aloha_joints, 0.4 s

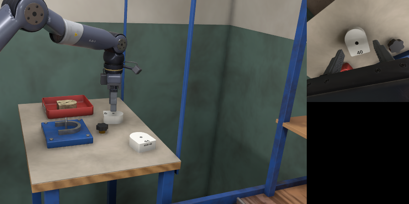R joints -14 59 45 0 77 -142, 658 151 866, 0 -1 -100, -39 -92 1, 70. Torso joints 428. Camera 106 -911 1296, 53 78 -33, 84 -55 7
[-0.250, 1.026, 0.779, -0.008, 1.338, -2.486, 0.63, 0.428]

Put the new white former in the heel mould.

[-0.251, 1.072, 0.797, -0.009, 1.274, -2.493, 0.63, 0.428]
